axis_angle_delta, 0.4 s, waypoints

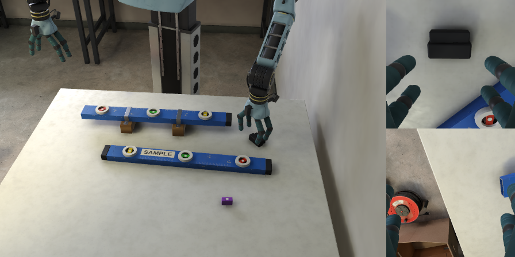R 422 -228 238, 0 0 -100, -6 100 0, 112, tips 19 -66 131, 19 66 131, -19 66 131, -19 -66 131. L 332 523 58, 2 -1 -100, 52 86 0, 69, tips 18 42 131, 19 -43 131, -19 -43 131, -19 43 131. Base. Camera 1365 772 929, -70 -32 -63, -42 91 0

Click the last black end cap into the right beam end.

right position: 0.0 0.0 0.0
left position: 0.0 -0.1 -4.2; rotation: 0.06 -0.99 -0.16 0.3; gripper: 6.9; index: 0.0 0.0 0.0; middle: 0.0 -0.1 -0.1; ring: 0.0 0.0 0.0
base: 0.0 0.0 0.0
